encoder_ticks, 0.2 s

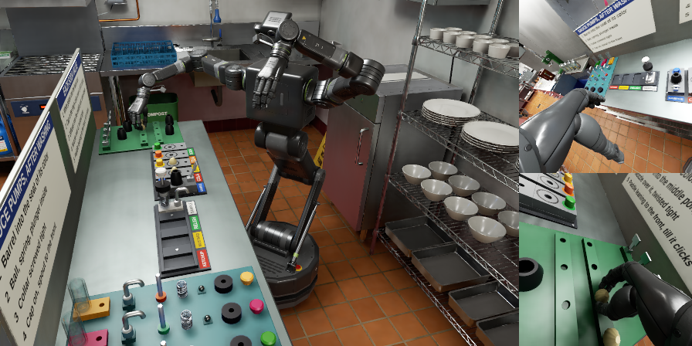R joints 85 115 -96 96 115 -48 -41, 270 -615 942, 0 0 -100, 99 17 0, 24, tips 15 26 125, 24 65 126, 7 65 126, -10 41 66, -21 39 60. L joints 129 43 -83 103 92 -97 60, 436 165 1275, 0 0 -100, -100 0 0, 96, tips 15 12 123, 21 -106 124, 4 -106 125, -13 -107 122, -28 -104 102. Torso joints 306. Base. Camera 1510 761 1705, -75 -43 -50, -50 86 2
3020,3360,960,3139,3361,1505,1582,24,15,26,125,24,65,126,7,65,126,-10,41,66,-21,39,60,3514,2537,1101,3216,3090,949,2730,96,15,12,123,21,-106,124,4,-106,125,-13,-107,122,-28,-104,102,306,0,0,2048

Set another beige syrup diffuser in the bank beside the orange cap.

3021,3360,959,3138,3361,1505,1582,7,16,42,120,23,56,123,6,58,122,-10,41,64,-21,39,58,3514,2536,1101,3216,3090,949,2730,96,15,12,123,21,-106,124,4,-106,125,-13,-107,122,-28,-104,102,306,0,0,2048
